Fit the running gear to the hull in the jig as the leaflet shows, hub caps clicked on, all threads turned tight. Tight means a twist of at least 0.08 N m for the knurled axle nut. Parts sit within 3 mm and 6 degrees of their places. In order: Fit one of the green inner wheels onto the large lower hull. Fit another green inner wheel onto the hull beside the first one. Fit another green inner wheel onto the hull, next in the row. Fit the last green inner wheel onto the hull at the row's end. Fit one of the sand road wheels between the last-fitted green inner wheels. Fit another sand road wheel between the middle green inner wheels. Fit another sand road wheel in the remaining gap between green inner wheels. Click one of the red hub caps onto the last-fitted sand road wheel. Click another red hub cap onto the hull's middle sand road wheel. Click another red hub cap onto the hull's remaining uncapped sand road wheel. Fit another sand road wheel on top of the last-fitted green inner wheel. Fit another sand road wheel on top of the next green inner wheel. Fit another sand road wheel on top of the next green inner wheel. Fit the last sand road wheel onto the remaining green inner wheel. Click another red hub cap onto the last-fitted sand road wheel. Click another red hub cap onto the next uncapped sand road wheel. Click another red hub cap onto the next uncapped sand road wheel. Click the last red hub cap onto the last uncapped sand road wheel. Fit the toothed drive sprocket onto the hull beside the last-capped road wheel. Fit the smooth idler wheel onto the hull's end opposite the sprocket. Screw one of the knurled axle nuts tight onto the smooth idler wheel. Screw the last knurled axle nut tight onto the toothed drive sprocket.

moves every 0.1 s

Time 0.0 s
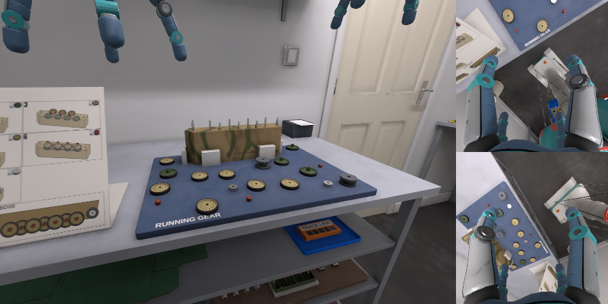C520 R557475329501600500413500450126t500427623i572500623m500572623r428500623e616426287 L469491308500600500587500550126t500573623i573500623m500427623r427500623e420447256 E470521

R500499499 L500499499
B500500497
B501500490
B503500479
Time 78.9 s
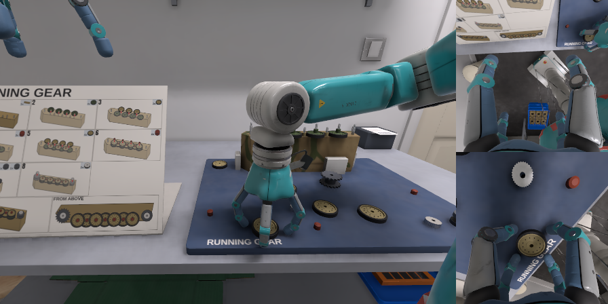C521 R517564319500600500475500403062t500462623i538500623m500538623r462500623e587502337 L451494297500600500573500568126t500573623i573500623m500427623r427500623e415450236 E457521

R501499499500500500500
R501498499
R500499500500500500500
hold
hold
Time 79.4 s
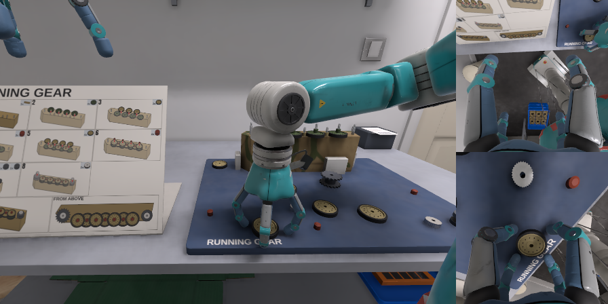C521 R517564319500600500476500403063t500462623i538500623m500538623r462500623e587502337 L451494297500600500573500568126t500573623i573500623m500427623r427500623e415450236 E457521

hold
Rt500501500i499500500m500499500r501500500
Rt500505500i495500500m500496500r504500500
R501498499r505500500
Rt500505500i496500500m500495500
Rt500505500i496500500m500496500r505500500
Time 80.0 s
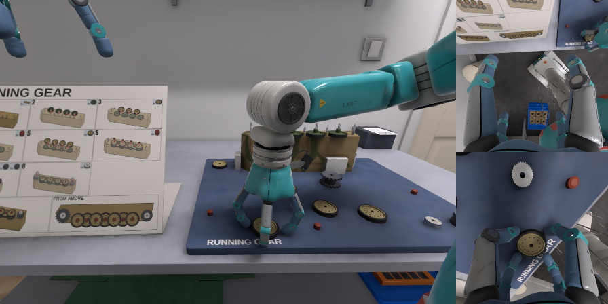C521 R517564319500600500475500403055t500466623i535500623m500535623r466500623e587502337 L451494298500600500573500568126t500573623i573500623m500427623r427500623e415450236 E457521

R500499500t500505500i496500500m500496500r504500500
Rt500505500i496500500m500496500r504500500
Rt500505500i496500500m500496500r504500500
Rt500499500i496500500m500501500r500500501
Rt500502499i498500499m500497499r502500499
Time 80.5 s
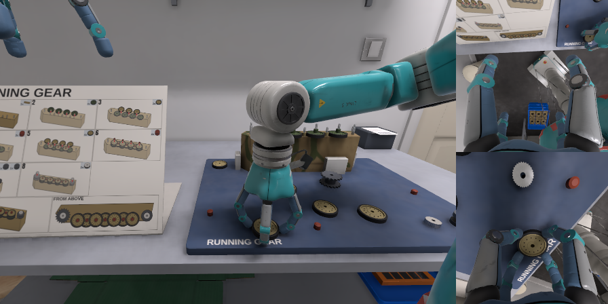C521 R517564319500600500475500403047t500471624i530500623m500531623r470500623e587502337 L451494298500600500573500568126t500573623i573500623m500427623r427500623e415450236 E457521

Rt500507498i493500498m500491498r509500498
Rt500511497i487500496m500485496r515500495
Rt500511496i486500495m500484495r516500494
Ri486500495r515500495
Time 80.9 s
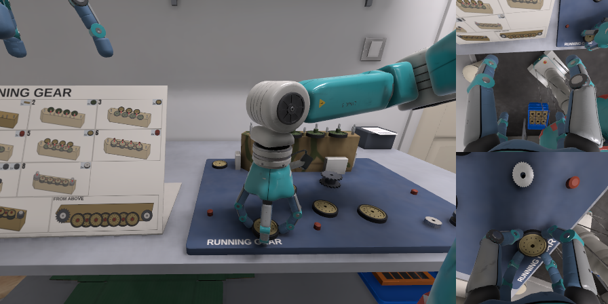C521 R517564319500600500475500403044t500472623i529500623m500530623r471500623e587502337 L451494298500600500573500568126t500573623i573500623m500427623r427500623e415450236 E457521

Rr514500495
hold
hold
hold
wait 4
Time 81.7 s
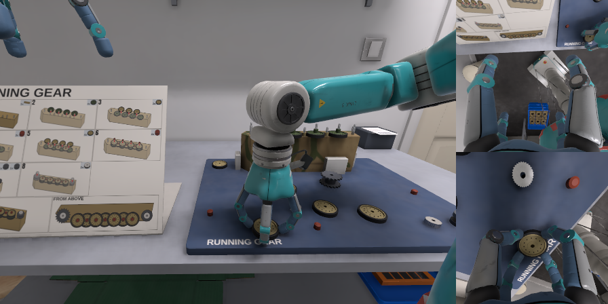C521 R517564319500600500475500403044t500473623i529500622m500530623r471500623e587502337 L451494298500600500573500568126t500573623i573500623m500427623r427500623e415450236 E457521

R501493500
R502486502500501500500
R507480510500505500500
R513476520500508500500
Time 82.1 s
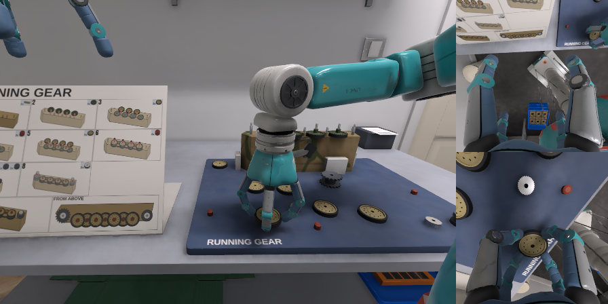C521 R519558322500600500471500404044t500473623i529500622m500530623r471500623e589498338 L451494298500600500573500568126t500573623i573500623m500427623r427500623e415450236 E457521

R519473531500509500500
R524472538500509500500
R526472541500510500500
R526472541500510500500
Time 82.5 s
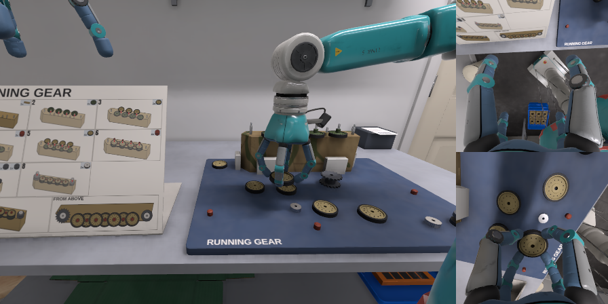C521 R528548337500600500459500409044t500473623i529500622m500530623r471500623e599482334 L451494298500600500573500568126t500573623i573500623m500427623r427500623e415450236 E457521

R526472541500509500500
R526471542500509500500
R526472541500509500500
R526472541500509500500
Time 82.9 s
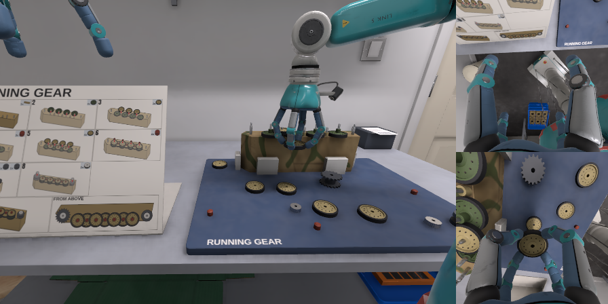C521 R541534357500600499445499416044t500473623i529500622m500530623r471500623e605468329 L451494298500600500573500568126t500573623i573500623m500427623r427500623e415450236 E457521

R526472541500509500500
R525474540500509500500
R523483536501509500500
R520493531501509500500
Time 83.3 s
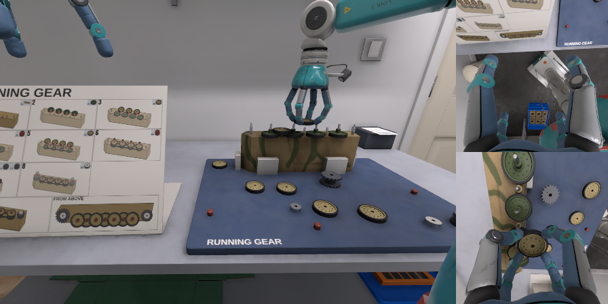C521 R551526374500600499434499425044t500473623i529500622m500530623r471500623e606464328 L451494298500600500573500568126t500573623i573500623m500427623r427500623e415450236 E457521

R514500521500506499500
R508503513500504499500
R504505506
R502504501
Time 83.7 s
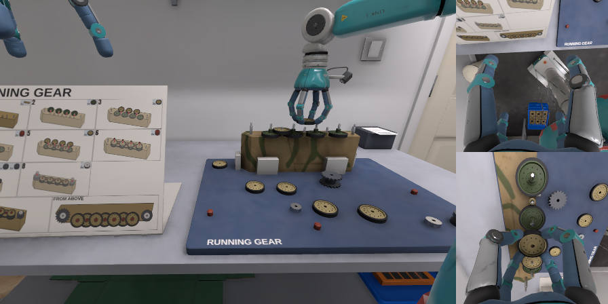C520 R556525381500600499429499429044t500473623i529500622m500530623r471500623e606465329 L451492300500600500574500567126t500573623i573500623m500427623r427500623e414448239 E457521

R501503499
R500502499
hold
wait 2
R500499499
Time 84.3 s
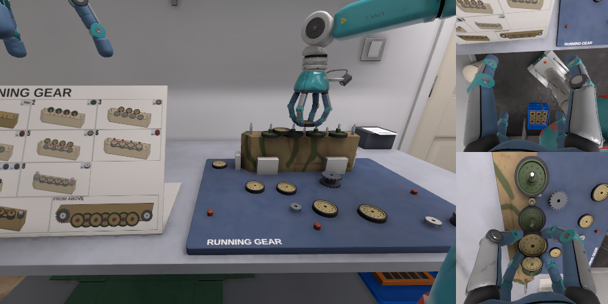C521 R554529379500600499430500428044t500473623i529500622m500530623r471500623e605467329 L451494298500600500573500568126t500573623i573500623m500427623r427500623e415450236 E457521

R500501500
R501502500
R501503500
R501503499
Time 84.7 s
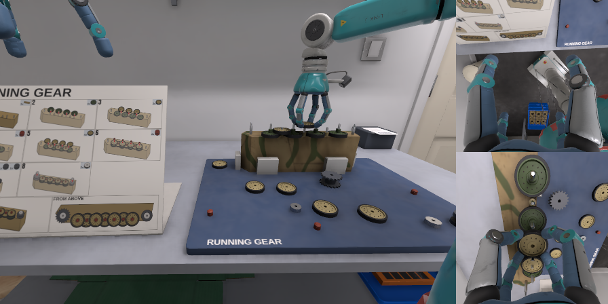C521 R554530379500600499430500428044t500473623i529500622m500530623r471500623e605468329 L451494297500600500573500568126t500573623i573500623m500427623r427500623e415450236 E457521

R500503499
R500503499
R501504500
R501503500
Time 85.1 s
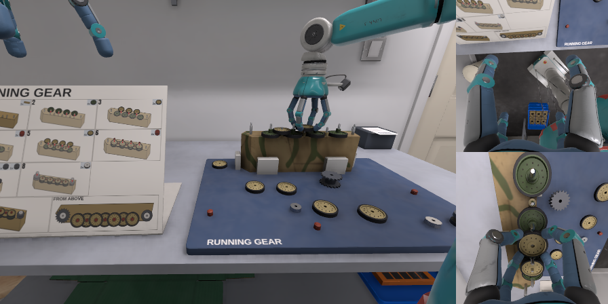C521 R554532379500600499430500428044t500473623i529500622m500530623r471500623e605469329 L451494298500600500573500568126t500573623i573500623m500427623r427500623e415450236 E457521

R501503499
R501503499
R501503499
R501503499
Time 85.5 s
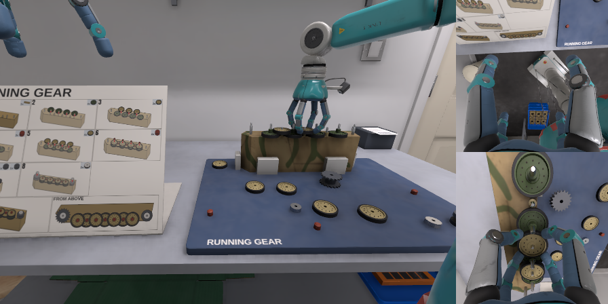C521 R554534379500600499430499428044t500473623i529500622m500530623r471500623e605469330 L451494298500600500573500568126t500573623i573500623m500427623r427500623e415450236 E457521

hold
R501499499
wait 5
R500498500t500509497i488500496m499486495r513500495
Rt500504499i495500499m500494499r506500499
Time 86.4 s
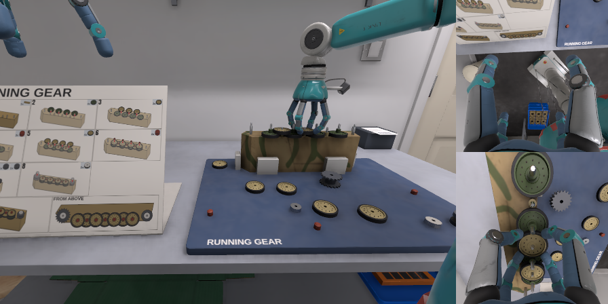C521 R554534379500600499430500428044t500473623i529500622m500530623r471500623e605469330 L451494298500600500573500568126t500573623i573500623m500427623r427500623e415450236 E457521

Rt500499500i501500500m500501500r499500500
R501497499t500498500i502500500m500502500r498500500
R501493499t500497500i503500500m500503500r497500500
R500487498t500497500i503500500m500503500r497500500
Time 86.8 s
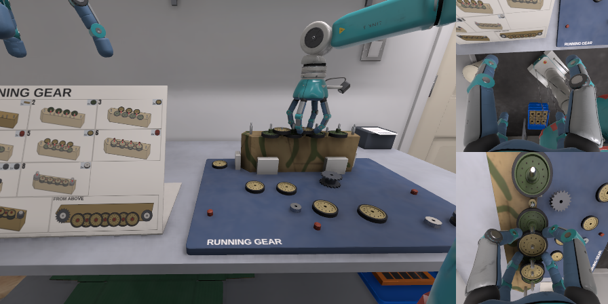C521 R554533379500600499430500428049t500470623i531500623m500532623r469500623e605469329 L451494298500600500573500568126t500573623i573500623m500427623r427500623e415450236 E457521

R500478493t500492500i506500500m500506500r493500500
R499473485i506500500m500505500r494500500
R498484471
R498501459
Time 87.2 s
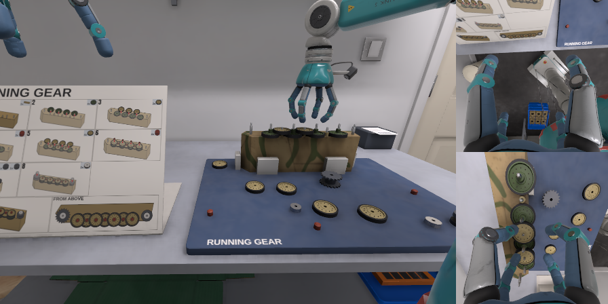C520 R555523374501600499429500429061t500463623i537500623m500537623r463500623e608459326 L451492300500600500574500567126t500573623i573500623m500427623r427500623e414448239 E457521

R498519456
R498530459500500501500
R498535462
R498536463
